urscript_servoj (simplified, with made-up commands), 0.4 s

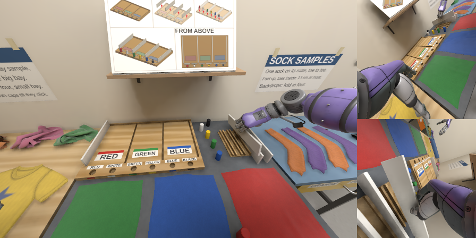R joints 105 99 -92 86 136 -54 -120, 424 -528 109, 48 -18 -86, 24 97 -7, 2, tips 18 38 123, 25 55 125, 5 54 126, -12 49 121. L joints 56 99 -26 123 114 -53 -27, 400 300 202, 0 0 -100, -64 77 0, 96, tips 15 12 123, 21 -106 124, 4 -106 125, -13 -107 122. Torso joints 398. Base. Head -28 36. Camera 174 -41 494, 71 -38 -59, -47 -88 0
right: servoj([1.8324, 1.7247, -1.5988, 1.5041, 2.3713, -0.9380, -2.0917])
right: rq_move(251)
right: set_thumb([0.018, 0.038, 0.123])
right: set_index([0.025, 0.055, 0.125])
right: set_middle([0.005, 0.054, 0.126])
right: set_ring([-0.012, 0.049, 0.121])
left: servoj([0.9854, 1.7336, -0.4489, 2.1460, 1.9928, -0.9312, -0.4756])
left: rq_move(0)
left: set_thumb([0.015, 0.012, 0.123])
left: set_index([0.021, -0.106, 0.124])
left: set_middle([0.004, -0.106, 0.125])
left: set_ring([-0.013, -0.107, 0.122])
set_torso([0.398])
set_base([0.000, 0.000, 0.0000])
set_head([-0.4875, 0.6297])

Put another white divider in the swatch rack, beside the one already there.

right: servoj([1.8157, 1.7219, -1.5642, 1.6196, 2.2772, -0.8604, -1.9842])
right: rq_move(255)
right: set_thumb([0.015, 0.069, 0.108])
right: set_index([0.020, 0.037, 0.116])
right: set_middle([0.005, 0.044, 0.120])
right: set_ring([-0.012, 0.046, 0.119])
left: servoj([0.9856, 1.7341, -0.4496, 2.1458, 1.9935, -0.9307, -0.4765])
